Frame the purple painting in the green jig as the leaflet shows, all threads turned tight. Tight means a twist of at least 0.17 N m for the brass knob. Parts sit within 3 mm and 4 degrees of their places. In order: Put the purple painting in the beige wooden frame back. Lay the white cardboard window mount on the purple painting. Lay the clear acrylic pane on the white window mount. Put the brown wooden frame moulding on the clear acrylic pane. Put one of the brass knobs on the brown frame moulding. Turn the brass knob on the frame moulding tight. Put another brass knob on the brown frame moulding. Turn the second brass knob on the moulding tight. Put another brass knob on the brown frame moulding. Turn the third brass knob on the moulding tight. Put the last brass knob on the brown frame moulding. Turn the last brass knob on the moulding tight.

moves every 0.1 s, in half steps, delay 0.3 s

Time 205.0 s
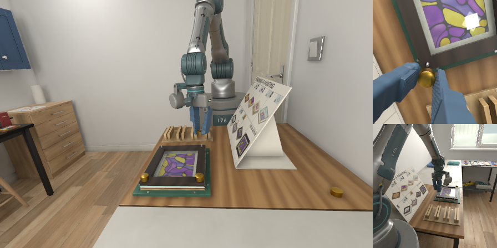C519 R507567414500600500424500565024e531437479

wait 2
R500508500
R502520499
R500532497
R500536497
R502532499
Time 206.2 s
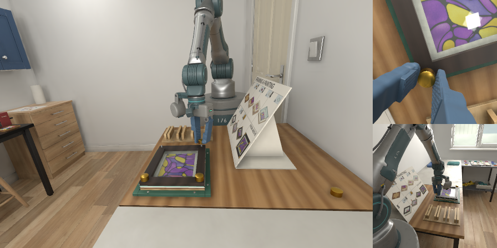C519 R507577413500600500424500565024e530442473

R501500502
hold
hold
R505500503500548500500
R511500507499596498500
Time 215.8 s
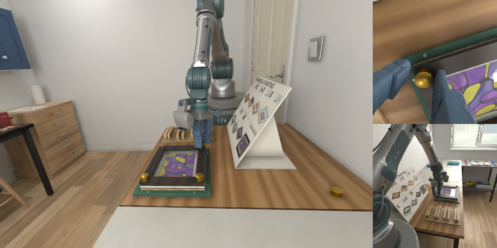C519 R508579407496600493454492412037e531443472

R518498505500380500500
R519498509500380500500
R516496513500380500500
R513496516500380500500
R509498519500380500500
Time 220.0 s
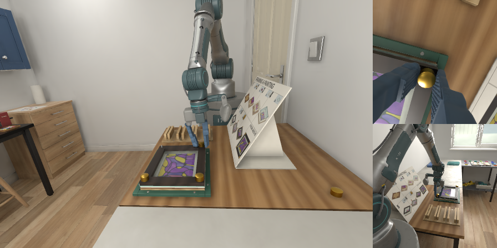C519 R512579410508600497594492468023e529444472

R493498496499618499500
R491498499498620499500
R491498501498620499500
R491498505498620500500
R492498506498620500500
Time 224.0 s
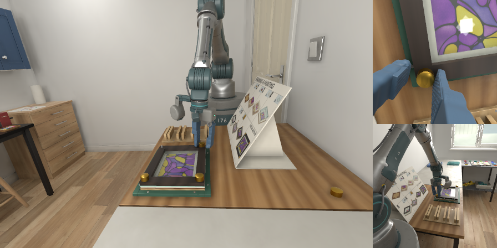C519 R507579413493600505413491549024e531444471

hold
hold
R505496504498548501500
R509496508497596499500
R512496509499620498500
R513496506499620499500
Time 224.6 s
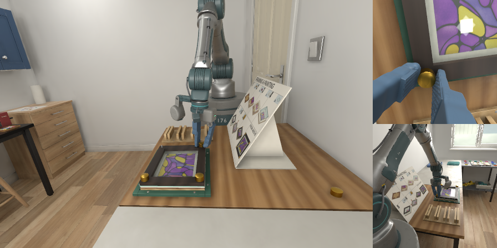C519 R507580413493600505415491552023e532444470

R514496503498620499500
R515496500499620498500
R512496499498620498500
R512496496498620498500
R510496494497620499500
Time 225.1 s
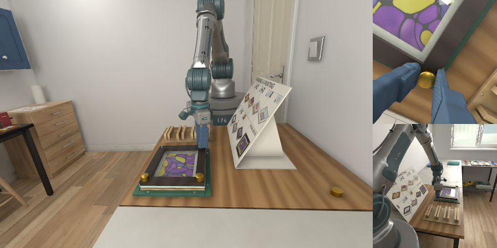C519 R510580414500600509505491599023e530445470

R509496492499620498500
R507496490499620499500
R505496489498620499500
R501496490498618499500
R499496490500618500500
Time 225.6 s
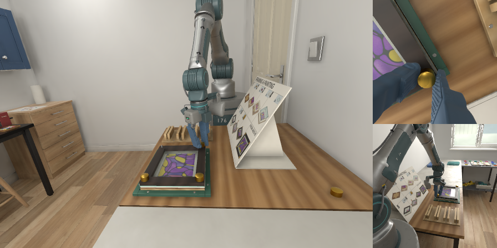C519 R512580412508600504590491542023e529445471

R497496490500620498500
R495496491497620499500
R491496493497620499500
R490496495499620499500
R489496498498620499500
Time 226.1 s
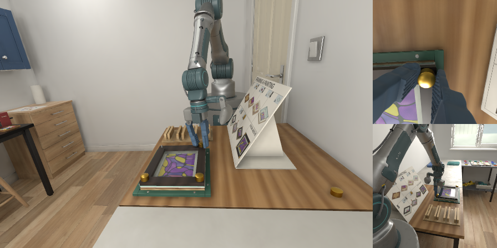C519 R512580409507600495579491440023e529444472

R489496500500620500500
R489496504500620500500
R490496507500620500500
R492496508500620500500
R494496510500620500500
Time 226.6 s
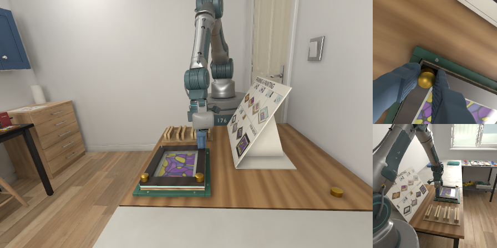C519 R509580408499600492483491402023e530443472

R495496512500620500500
R497496510500604500515
R497494501500524500500
R497494489500438500500
R502494484500390500500
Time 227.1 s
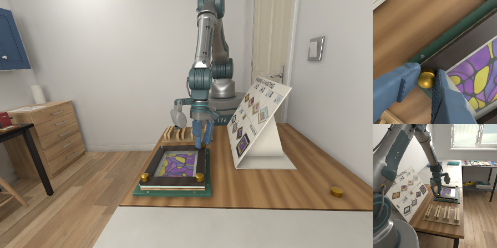C519 R506580410491600497406491468023e532443471

R510496487500380500500
R514496491500380500500
R516498494500382500500
R520498499500382500500
R521498502500382500500
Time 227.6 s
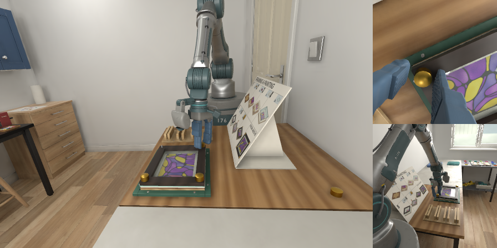C519 R507579407495600493444491418038e531443472

R518496505500382502500
R517498509500382500500
R517498513500380500500
R513498516500380500495
R510496519500382500500
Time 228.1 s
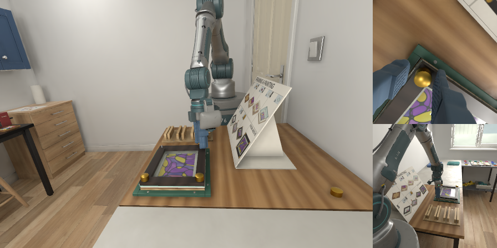C519 R512579407503600492545491411038e530443472

R507498519502382499500
R503498520502382499500
R498498518502382498500
R494498520502382498500
R492498518503382499500
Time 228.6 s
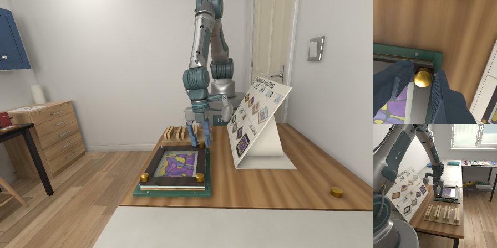C519 R514579411509600500600491498033e530444471

R489498515503382499500
R486498512503382500500
R485500506503382500500
R485498500503390501496
R491498496502430502500
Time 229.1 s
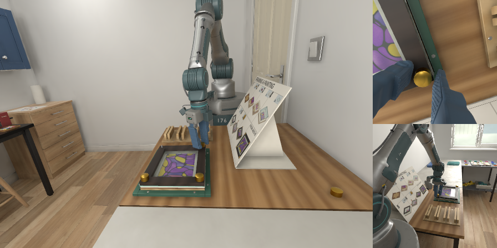C519 R512579415506599510549488586033e530446470

R498498496500472502467
hold
hold
R502496500500502500500
hold
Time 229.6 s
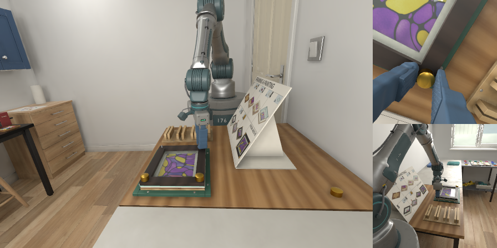C519 R509579414498599513488487598024e531446469

hold
R508496501498546500500
R512496499498594500500
R514496498498616498500
R513496495500616498500
R512496493499616498500
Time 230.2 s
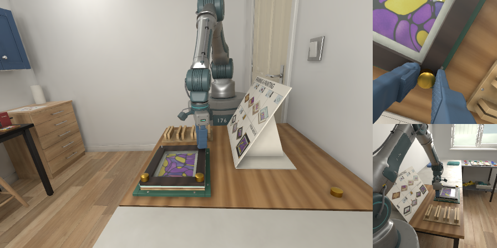C519 R510580414501599513510487599023e530447469

R510496490500616500500
R507496490499616499500
R504496489498616499500
R502496488498616499500
R499496488500616498500
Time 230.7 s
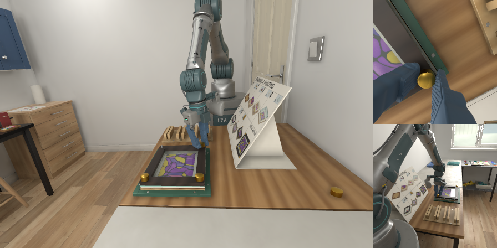C519 R513580412512599506591487540023e528446470

R497496488500616498500
R492496490497614499500
R490496492497614499500
R489496494499614499500
R490496497498604499500
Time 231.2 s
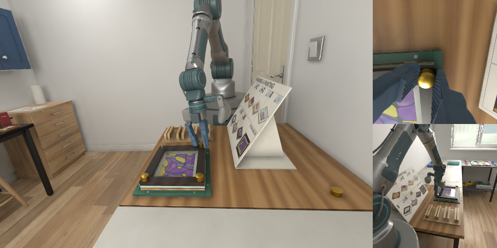C519 R512580409511599493579487441023e528443473

R492496499498590499500
R494496501498572500500
R496496502500558500500
R496496502500542500500
R498496502500530500500
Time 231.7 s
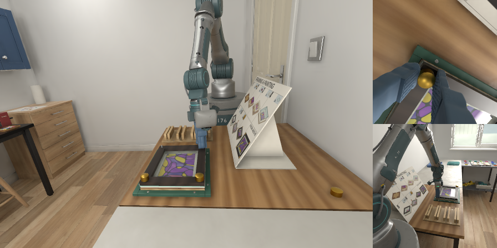C519 R509580408501599487501487401024e530442473

R500496502500518500500
hold
R502496501500504500500
hold
R501496502500504500500
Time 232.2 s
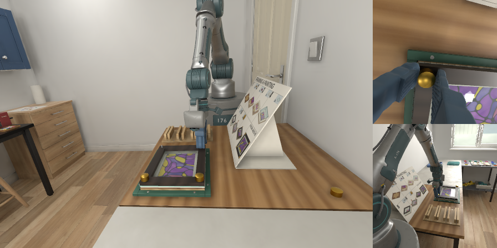C519 R508580408497599488473487405024e531442473

hold
hold
hold
hold
hold
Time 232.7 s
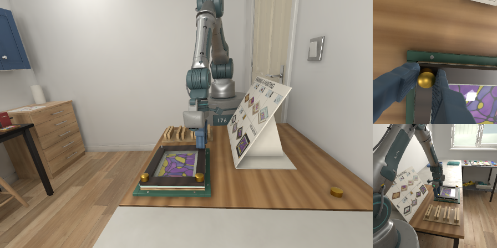C519 R508580408497599488471487405024e531442473

R501494504
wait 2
R499494504498520501500
R497494505498536501500
R499494504500536500500
R500496504502528499500
R499496503500518500500
R499496503500512500500
hold
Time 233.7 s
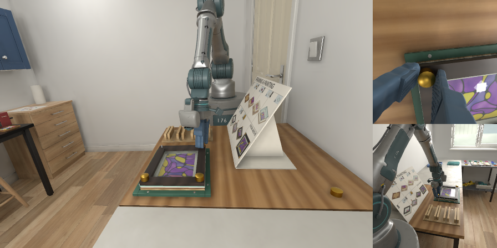C519 R508579408494599489450487414024e531442473

hold
hold
R499496503500524500500
R498496504500548500500
R498496507500552500500
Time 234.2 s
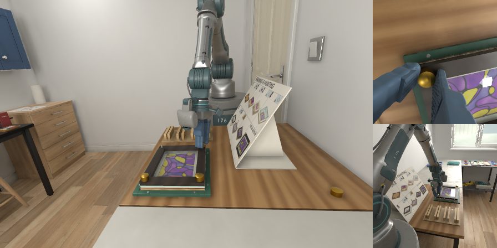C519 R508579408493599489446487417023e532442473

R497498506499542501500
R499498504499526501500
R500498503500514500500
hold
R502498501500506500500
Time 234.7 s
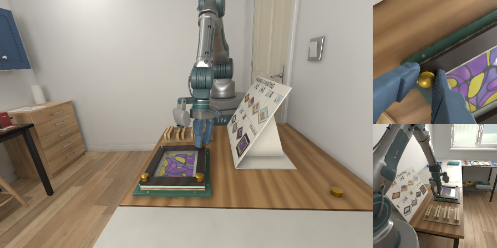C519 R507579409489599492421486441024e532442473

R502498501500506500500
R500498503500508500500
R501498503500508500500
R501498503500506500500
R501498503500504500500
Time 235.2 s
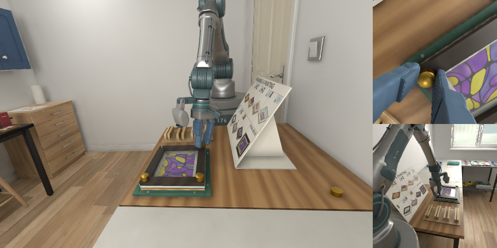C519 R507579409489599493418487445024e533442472

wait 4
R501500503
hold
hold
R500500504500518500500
R498500506500534500500
R500500504500534500500
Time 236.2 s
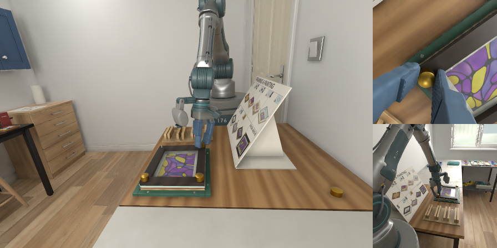C519 R507579409489599493416487447024e533442472

R501500503499526502500
R501500503499516502500
R501500503498510499500
hold
R501498503500504500500
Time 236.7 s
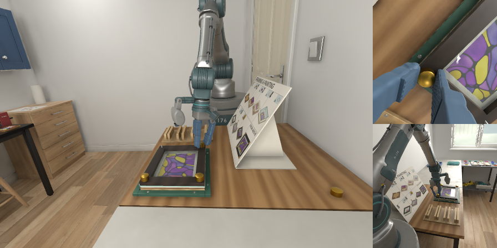C519 R506579410487599496407486467024e533443472

hold
hold
R500498492500456500510
R500496485500412500500
R503496484499392502500
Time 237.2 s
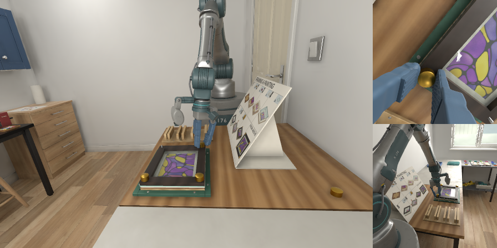C519 R506579410487599496405487471023e533442472

R508496488499392502500
R516498493500392500500
R518498495500392500500
R518498501500390500500
R516498507500398500495
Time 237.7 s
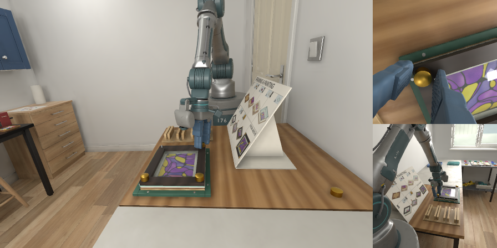C519 R507579407494599489454487412033e531442473

R510498508500436500500
R505498507500474500467
hold
R501498503
hold
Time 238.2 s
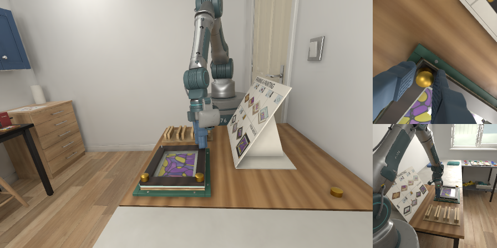C519 R510579407503599488529487405025e530442473

hold
hold
R497498501500526500500
R495498503498548499500
R493498502498552500500
R495498503500542500500
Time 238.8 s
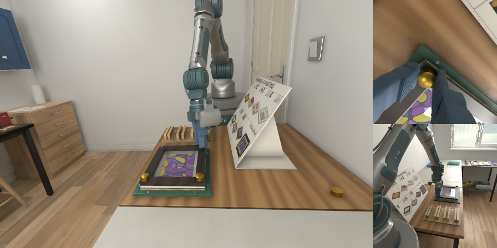C519 R510579408503599488524487404024e530442473

R498498504500526500500
R500498504500514500500
R500498502500510500500
R500498502500508500500
R500498502500506500500
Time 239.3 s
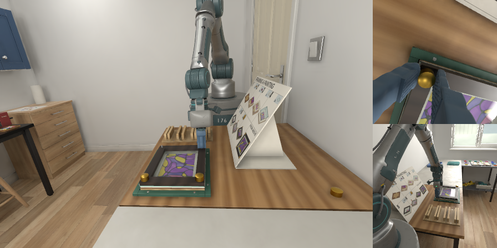C519 R509579408499599487494487401023e530442474

R500498504500506500500
R500498504500506500500
hold
R500498504500504500500
hold
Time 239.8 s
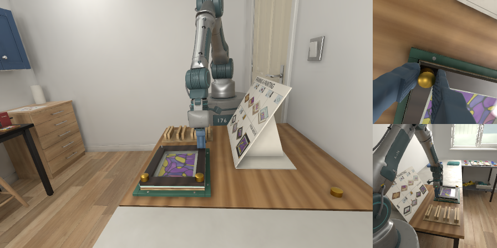C519 R509579408499599487489487401023e530442473

R500498504500504500500
R500498504500504500500
hold
hold
R502498502500502500510
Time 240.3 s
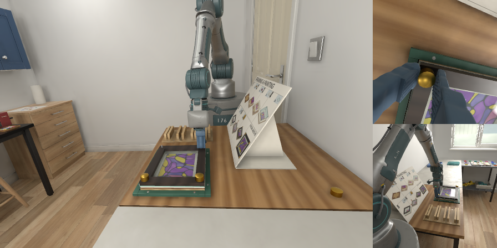C519 R509579408498599487487487402024e530442473

R502498502500502500509
hold
hold
R501496504
R500492502
R502486502500500500503
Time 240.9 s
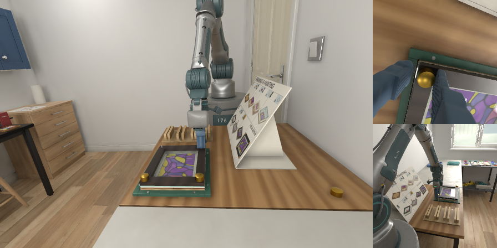C519 R509579407498599487486487402033e531442473

R504470497
R507458493502498500505
R519448477504494497500
R535450463508490497500
R551456439510486497500
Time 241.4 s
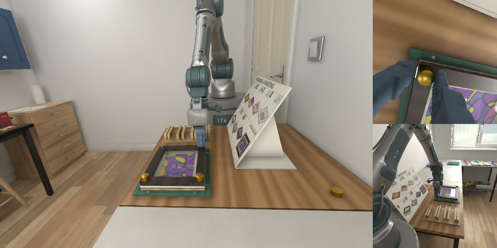C519 R509576407498599487486487402037e532439475

R562468419510484497500
R565478401506486496500
R563484391500488496500
R562490387492490498500
R564494386488492498500
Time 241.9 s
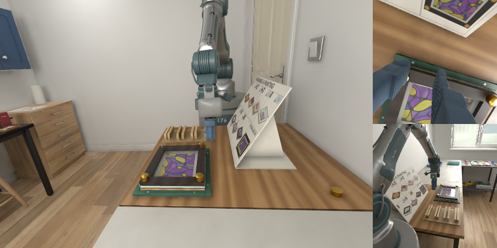C519 R520565392502600495497495400038e538445468

R570500389488490498500
R579508399488488500500
R594518419492484502500
R605522444498478502500
R603526475506476505500
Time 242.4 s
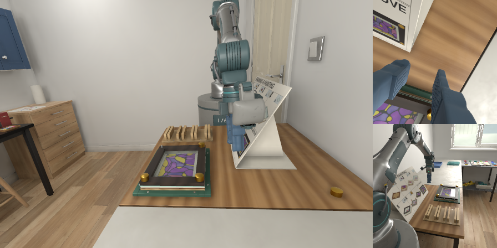C519 R537564362504599490506490401038e546462454

R591524498509476505500
R567518509509482504500
R540510512508488502500
R516504509504494501500
R505500506
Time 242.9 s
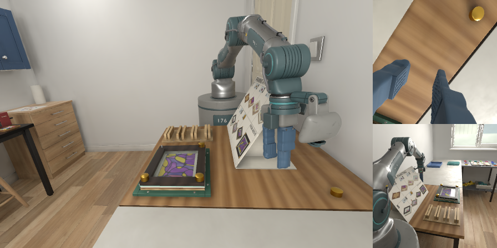C519 R562571353502600494525494403038e559476447

hold
hold
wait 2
R497496503
hold
hold
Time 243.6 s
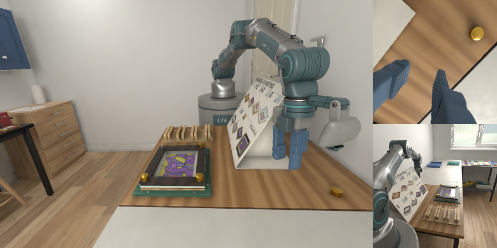C519 R566572354501600497529497404038e560478447

hold
B501500500
B507500500
B515500500
B519500499
B513500499
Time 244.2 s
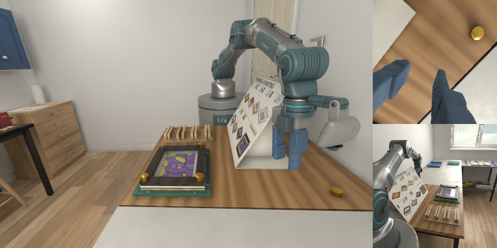C519 R566572354501600497529497404038e560478446

hold
hold
hold
hold
R501498502500492500500
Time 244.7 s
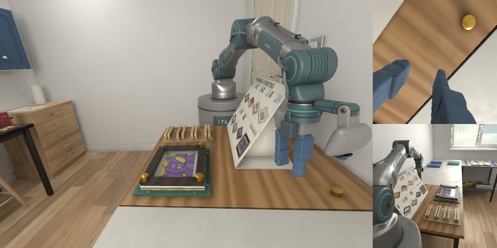C519 R565572348501600497529497404038e559477441

R506496506500480500500
R515496507501462503500
R521500506503446503500
R524502505503432504500
R526502504503422502500
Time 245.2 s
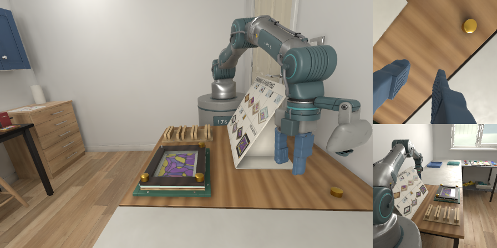C519 R566572348502600497538497408038e560477441

R527500504503418503500
R525502504500418503500
R523502502499418503500
R521502501502418504500
R521504500501418504500
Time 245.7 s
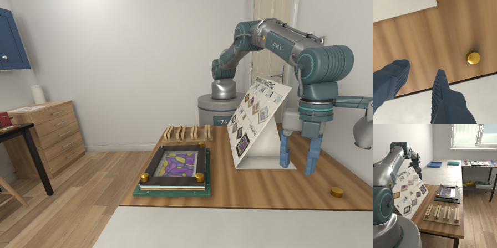C519 R573573349500600500587501451038e564481440

R520504499501418504500
R518502498500418506500
R518502499501418506500
R517502499503418505500
R514500498502418505500
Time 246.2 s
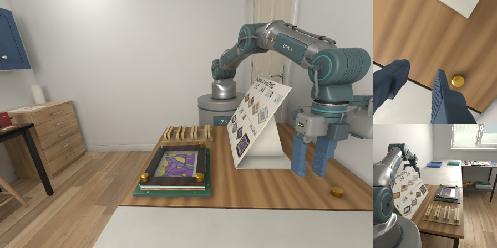C519 R578574348497600499597503523038e568483439

R514500498503418507500
R514500500503418508500
R513500500503418508500
R509496500504418507500
R507494502505418509500
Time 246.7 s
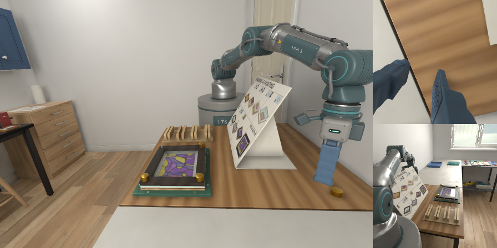C519 R583575347493600497555506583038e572486439

R507494503506418509500
R506494504507420510500
R504492504507420509500
R502492507508420508500
R501492507509424510500
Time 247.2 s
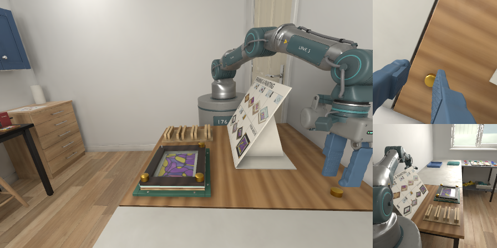C519 R586575346489599495483503598038e575486440

R500496507506438509500
R499502507506452505500
R496506507504470504500
R497508505503486503500
R498504504500496500500
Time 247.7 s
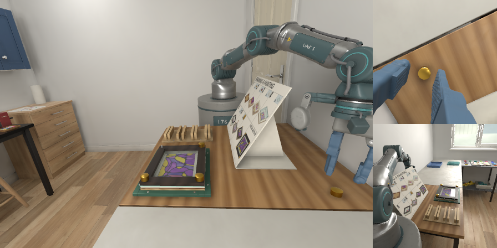C519 R587575347485599494427493568038e576484441

hold
hold
hold
R500510503
R501524504
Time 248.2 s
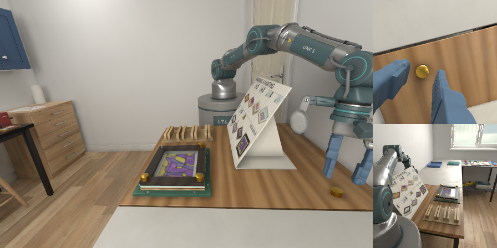C519 R586576347485599494420492560038e576484441

R504538505
R505542504
R505538504
R502528503
R501516502
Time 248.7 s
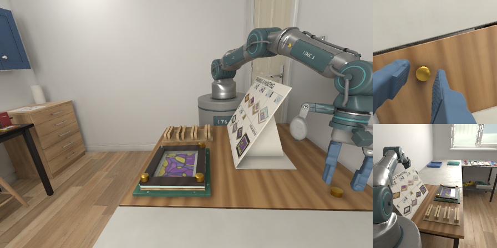C519 R587584348485599494420491560038e577488440

R501508502
hold
R500500503
R500500503500500500491
hold
